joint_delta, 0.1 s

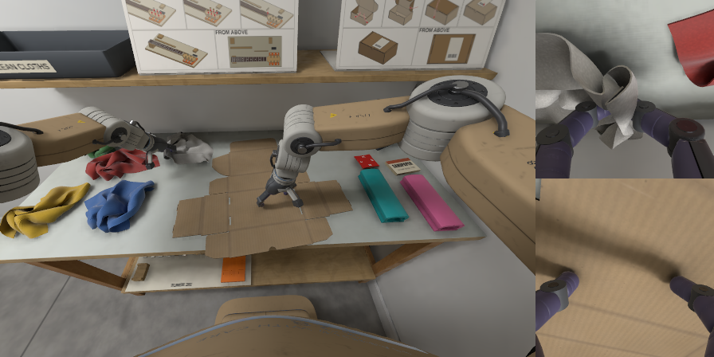R joints 97 2 -108 84 -64 -5 55, 444 -43 819, 21 12 -97, -46 89 1, 78, tips 0 -48 146, 0 47 147. L joints 91 26 -121 44 -31 1 32, 689 375 835, 64 3 -77, -4 100 0, 0, tips 0 3 147, 0 -13 148. Torso joints 443. Base. Head -3 49. Camera 104 -2 1309, 66 -3 -75, -5 -100 0

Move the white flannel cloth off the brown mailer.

R492500495495506498495485t500505500i500493501 L501500500495499505497500t500507497i500505495 B500500500
